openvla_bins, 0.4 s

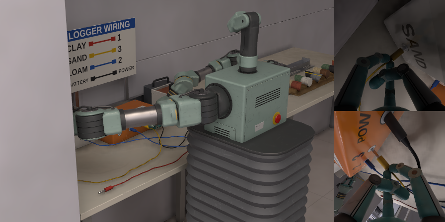R -67 67 2328, -59 81 8, 74 57 -35, 13, tips 0 28 100, 10 2 145, -6 -2 142. L -482 182 2043, -22 69 69, -45 -70 56, 15, tips 0 -28 100, 8 -2 144, -9 -3 143. Base. Camera 1821, 0 -93 -37

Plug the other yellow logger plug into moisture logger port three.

128 128 128 128 128 128 0 128 128 128 128 128 128 128 128 128 126 123 133 128 128 128 0 128 128 128 128 128 128 128 128 128 128 128 128
